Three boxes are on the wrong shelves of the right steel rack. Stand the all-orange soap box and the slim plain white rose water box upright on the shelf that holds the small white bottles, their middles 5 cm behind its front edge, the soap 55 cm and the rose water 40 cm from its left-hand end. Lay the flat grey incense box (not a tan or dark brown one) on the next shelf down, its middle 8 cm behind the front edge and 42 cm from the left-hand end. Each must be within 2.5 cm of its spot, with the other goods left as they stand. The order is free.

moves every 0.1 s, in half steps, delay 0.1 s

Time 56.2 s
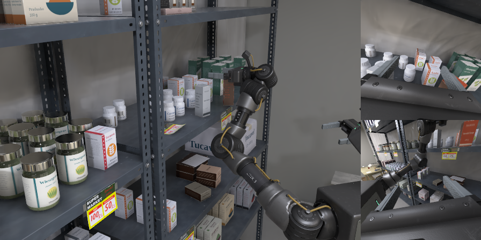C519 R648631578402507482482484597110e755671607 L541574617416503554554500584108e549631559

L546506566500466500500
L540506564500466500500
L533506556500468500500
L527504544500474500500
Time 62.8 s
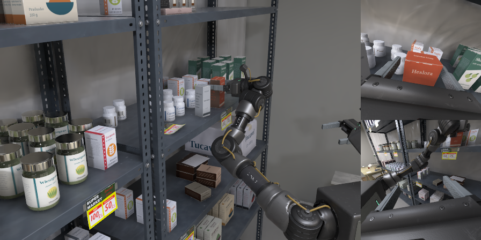C519 R648631578402507482482484597110e755671607 L537590629414504550550500586101e544640560

L512466494
L516446490
L529436485500502500500
L542438482501506503500
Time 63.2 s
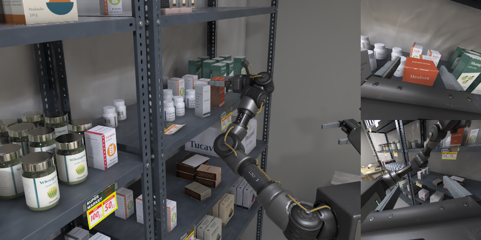C519 R648631578402507482482484597110e755671607 L539582628414504550550500586101e549633560

L563448479504514506500
L581460475507520508500
L591472473508524511500
L594478472510524511500
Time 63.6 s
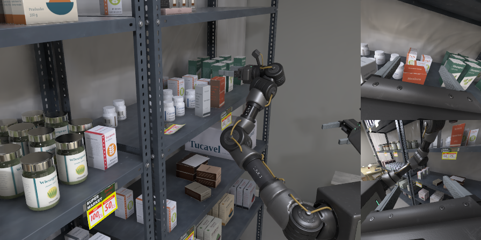C519 R648631578402507482481484597110e755671607 L553572623419499559559500581101e554630562

L580482477508520511500
L559486484505514507500
L533492491503508504500
L513496495
